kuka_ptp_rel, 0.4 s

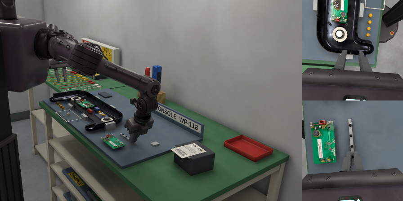R joints 85 137 -113 106 -62 22 3, 127 -521 42, 25 34 -91, 81 -59 0, 6. L joints 106 22 -119 82 -58 35 29, 509 53 130, -20 -28 -94, -81 59 0, 30. Torso joints 774. Base. Camera -1026 -920 664, 90 26 -34, 29 -96 4

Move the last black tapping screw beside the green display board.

R: PTP_REL {A1 0.10, A2 -0.29, A3 -0.29, A4 -0.37, A5 0.15, A6 0.10, A7 -0.10}
R: GRIP(20.8)
L: PTP_REL {A1 -0.01, A2 -0.13, A3 0.01, A4 -0.11, A5 -0.03, A6 0.04, A7 0.03}
